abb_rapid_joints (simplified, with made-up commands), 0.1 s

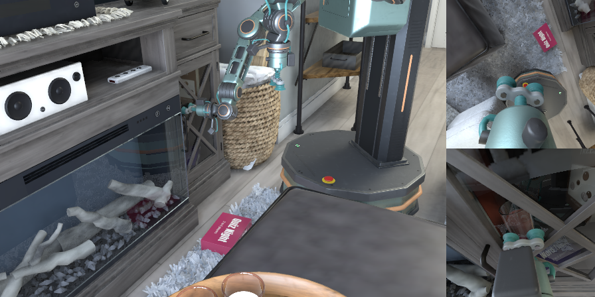R joints 55 7 55 47 14 87 -26, 624 -249 458, 77 -63 -8, -63 -77 0, 0. L joints 127 32 32 125 44 -8 -10, 410 258 686, 1 0 -100, 0 -100 0, 40. Torso joints 452. Camera 828 1426 1095, -18 -88 -44, -97 23 -4
T_ROB_R: MoveAbsJ [54.5,7.2,54.8,46.7,13.9,87.5,-25.6], v10, fine, tool0;
T_ROB_R: g_MoveTo 0.0;
T_ROB_L: MoveAbsJ [127.2,32.0,31.8,125.2,44.3,-8.2,-10.3], v10, fine, tool0;
T_ROB_L: g_MoveTo 40.0;
Set_torso [451.8];

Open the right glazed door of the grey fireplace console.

T_ROB_R: MoveAbsJ [55.8,8.3,52.8,48.6,13.5,86.9,-24.8], v80, fine, tool0;
T_ROB_L: MoveAbsJ [127.3,31.9,31.9,125.2,44.4,-8.3,-10.2], v20, fine, tool0;
